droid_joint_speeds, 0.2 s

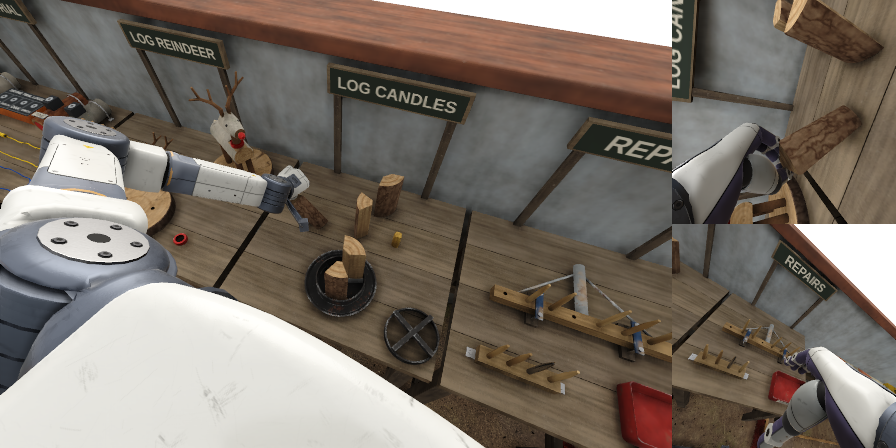R joints -24 42 29 144 45 -86 19, 356 -353 1130, 0 0 -100, 100 0 0, 96, tips 15 -12 123, 21 106 124, 4 106 125, -13 107 122, -28 104 102. L joints 44 67 -87 93 0 -47 61, 510 488 923, 10 54 -83, -99 13 -3, 0, tips 16 -44 123, 24 -55 124, 6 -49 125, -10 -43 56, -22 -42 51. Torso joints 901. Base. Head 35 55. Camera 109 41 1602, 47 33 -82, 57 -82 0

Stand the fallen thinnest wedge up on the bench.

[0.00, 0.00, 0.00, 0.00, 0.00, 0.00, 0.00, 0.00, 0.000, 0.000, 0.000, 0.000, 0.000, 0.000, 0.000, 0.000, 0.000, 0.000, 0.000, 0.000, 0.000, 0.000, 0.000, 0.06, -0.07, 0.01, 0.00, 0.10, -0.11, -0.13, 1.00, 0.000, 0.000, 0.000, 0.000, 0.000, 0.000, 0.000, 0.000, 0.000, 0.000, 0.000, 0.000, 0.000, 0.000, 0.000, 0.000, 0.000, 0.000, 0.00, 0.00, 0.00]
